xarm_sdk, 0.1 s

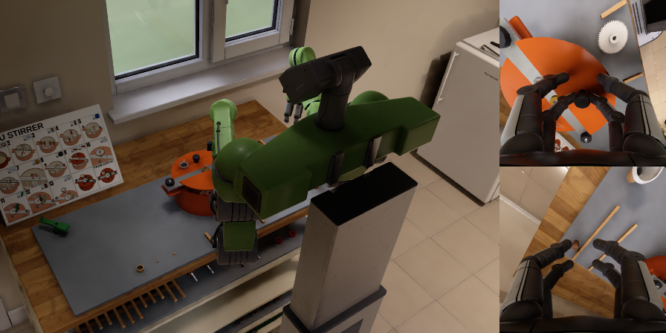R 581 -403 201, 0 0 -100, -63 78 0, 30, tips 19 -23 147, 18 23 147, -18 23 147, -18 -23 147. L 485 -19 165, 0 0 -100, -87 50 0, 40, tips 18 28 146, 18 -28 147, -18 -15 149, -18 14 148. Base. Camera -630 734 1367, 60 -47 -65, -57 -82 7
right.set_servo_cartesian([581.3, -402.8, 200.6, 179.9, 0.2, -140.9])
right.set_gripper_position(204)
right.move_thumb(18.8, -23.1, 147.0)
right.move_index(18.4, 23.2, 146.8)
right.move_middle(-18.4, 22.9, 146.5)
right.move_ring(-18.4, -23.3, 146.7)
left.set_servo_cartesian([485.2, -18.6, 164.8, -179.9, -0.2, -120.0])
left.set_gripper_position(269)
left.move_thumb(18.4, 27.8, 146.5)
left.move_index(18.4, -28.1, 146.7)
left.move_middle(-18.4, -14.9, 148.6)
left.move_ring(-18.4, 14.4, 148.2)
base.move(0.0, 0.0, 0.0)

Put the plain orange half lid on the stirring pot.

right.set_servo_cartesian([581.2, -402.9, 200.7, 179.8, 0.2, -140.9])
right.move_index(18.4, 23.1, 146.9)
right.move_middle(-18.4, 23.0, 146.5)
right.move_ring(-18.4, -23.8, 146.4)
left.set_servo_cartesian([485.4, -17.7, 164.0, -179.9, -0.1, -120.0])
left.set_gripper_position(268)
left.move_index(18.4, -28.3, 146.7)
left.move_middle(-18.4, -2.4, 144.3)
left.move_ring(-18.4, 1.2, 143.3)
base.move(-0.2, 0.1, 0.0)
